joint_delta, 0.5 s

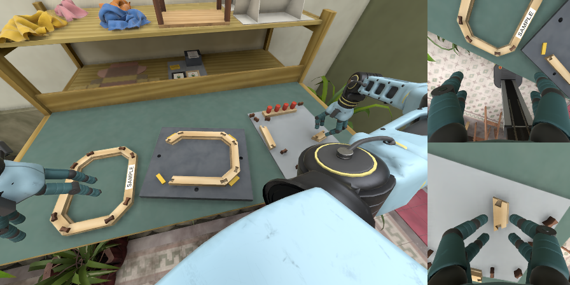R joints 68 112 -96 66 -71 70 -42, 167 -737 934, 0 1 -100, -99 13 0, 34, tips 19 -25 131, 19 25 131, -19 25 131, -19 -25 131. L joints 104 49 -86 120 -75 98 -18, 384 145 1107, 0 0 -100, 0 -100 0, 112, tips 19 66 131, 19 -66 131, -19 -66 131, -19 66 131. Torso joints 738. Base. Head -39 52. Camera 111 -49 1432, 48 -39 -79, -62 -78 0

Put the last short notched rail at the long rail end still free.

R502487476478511482485499t500501500i500500500m500500500 B500500500
